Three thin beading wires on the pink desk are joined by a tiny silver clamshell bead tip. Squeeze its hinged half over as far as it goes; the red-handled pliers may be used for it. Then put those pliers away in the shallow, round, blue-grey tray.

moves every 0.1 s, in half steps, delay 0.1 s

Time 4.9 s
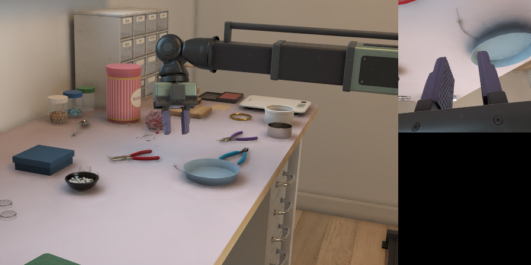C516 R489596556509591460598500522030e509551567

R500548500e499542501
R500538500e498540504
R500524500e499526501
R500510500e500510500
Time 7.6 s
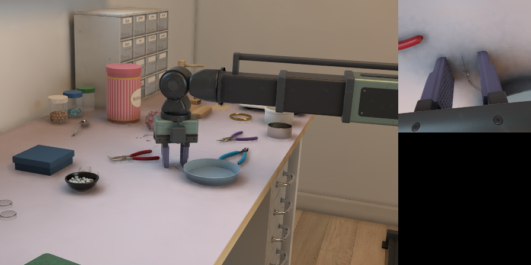C516 R489612555500600500598500519031e513563551

hold
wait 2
R500500500500500500491
hold
hold
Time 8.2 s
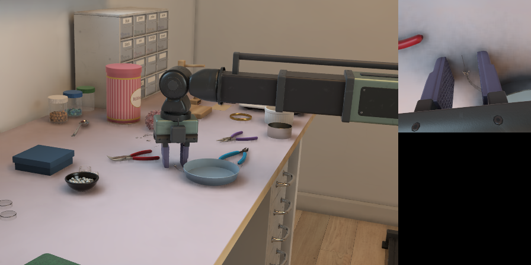C516 R489611555500600500598500519028e513563550

hold
hold
hold
R500500500500500500479
hold
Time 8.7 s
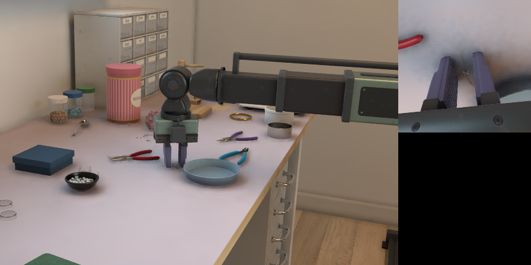C516 R489611555500600500598500519014e513563550

hold
hold
hold
hold
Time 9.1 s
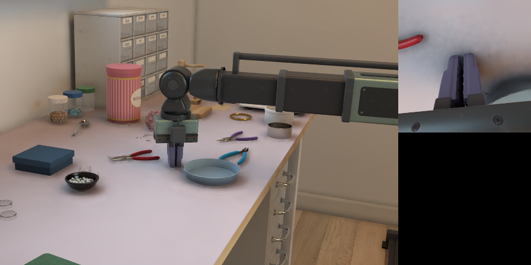C516 R489611555500600500598500519004e513563550

hold
hold
hold
R500500500500500500510
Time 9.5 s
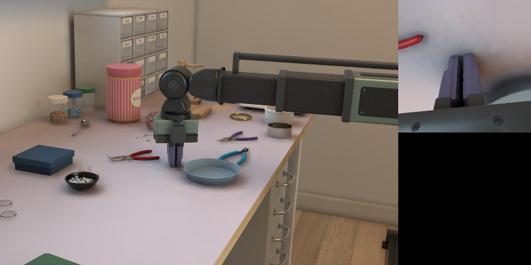C516 R489611555500600500598500519004e513563550

hold
hold
hold
hold
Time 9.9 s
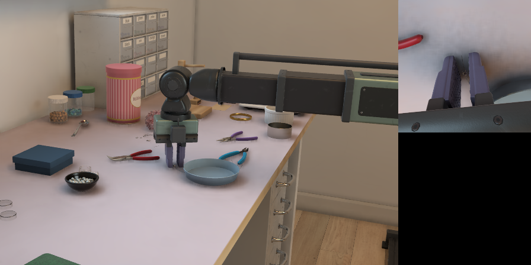C516 R489611555500600500598500519014e513563550

hold
hold
R500500500500500500486
hold
hold
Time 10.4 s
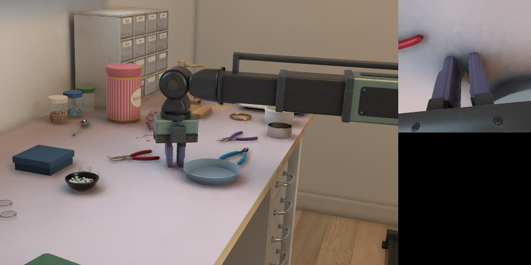C516 R489611555500600500598500519014e513563550

hold
hold
hold
hold
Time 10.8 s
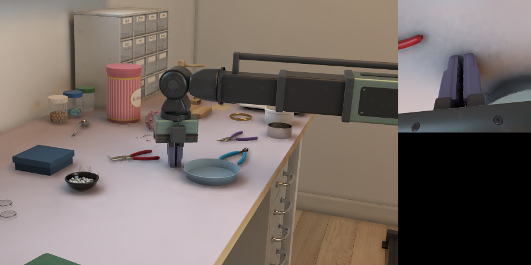C516 R489611555500600500598500519004e513563550

hold
hold
hold
hold
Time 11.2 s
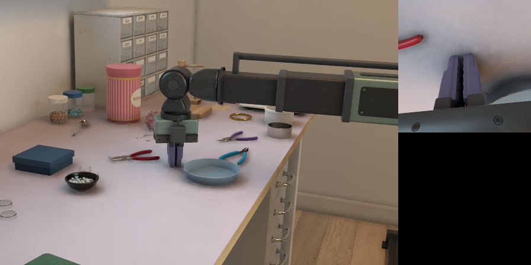C516 R489611555500600500598500519004e513563550

hold
hold
R500500500500500500518
hold
